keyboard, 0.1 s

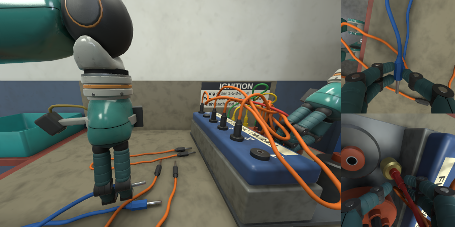R 278 135 241, -43 90 12, -88 -39 -26, 18, tips 0 -19 145, 12 17 147, -12 15 146. L -84 162 162, 0 100 1, -26 -1 97, 10, tips 0 14 145, 12 -13 147, -12 -13 147. Base. Head -4 13. Camera 1069, 0 23 97, 100 0 0

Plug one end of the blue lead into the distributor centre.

R> d3 r11 s4 z8 index 0 -1 0 L> a14 r14 w7 q3 x10
